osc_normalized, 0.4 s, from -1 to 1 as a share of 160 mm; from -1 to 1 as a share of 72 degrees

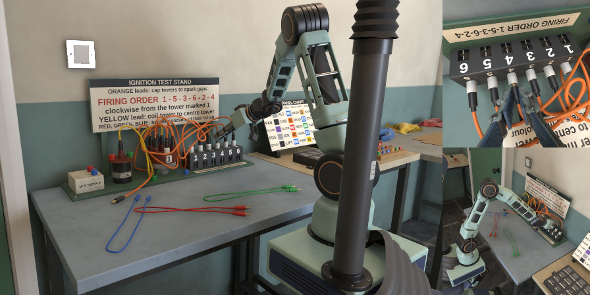R 662 -108 123, 83 16 -54, -18 98 0, 13. Base. Camera -398 655 387, 79 -57 -23, -58 -81 2

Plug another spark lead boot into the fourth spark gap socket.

[0.001, -0.001, -0.063, -0.002, 0.007, 0.000, 1.00, 0.000, 0.000, 0.000]
